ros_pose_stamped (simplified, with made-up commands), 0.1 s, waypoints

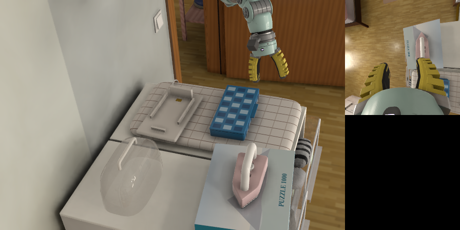R 458 307 488, 8 46 -89, 76 -61 -24, 54. Camera 1145 1253 1329, -29 -71 -64, -89 44 -10
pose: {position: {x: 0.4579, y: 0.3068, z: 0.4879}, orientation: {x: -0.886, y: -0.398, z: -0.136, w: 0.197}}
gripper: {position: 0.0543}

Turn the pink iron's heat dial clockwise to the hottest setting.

pose: {position: {x: 0.4533, y: 0.3348, z: 0.4879}, orientation: {x: -0.862, y: -0.410, z: -0.176, w: 0.239}}
gripper: {position: 0.0530}
